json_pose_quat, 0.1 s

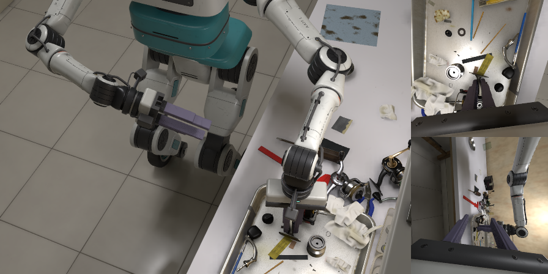R 411 236 913, -16 92 -34, 19 37 91, 65. L 526 513 800, 0 0 -100, 29 -96 0, 11. Camera 1175 630 1954, -56 -28 -78, -40 92 -5
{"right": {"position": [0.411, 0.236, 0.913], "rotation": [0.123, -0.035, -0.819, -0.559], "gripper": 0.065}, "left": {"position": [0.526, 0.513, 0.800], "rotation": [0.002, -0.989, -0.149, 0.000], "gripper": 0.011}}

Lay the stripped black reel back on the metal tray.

{"right": {"rotation": [0.124, -0.035, -0.818, -0.560]}, "left": {"position": [0.526, 0.513, 0.796], "rotation": [0.003, -0.989, -0.149, 0.001], "gripper": 0.000}}
